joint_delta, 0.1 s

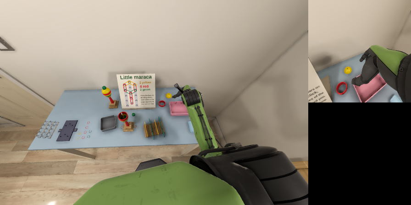R joints 5 20 124 -85 75, 523 -261 187, 46 30 -84, 55 -83 0, 44, tips 15 7 124, 15 87 126, 6 43 74, -10 40 66. Torso joints 749. Base. Head -12 55. Camera 122 -16 713, 56 -12 -82, -21 -98 0

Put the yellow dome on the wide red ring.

R499501502500501499t500500500i500500500m500500500r500500500 B531501557
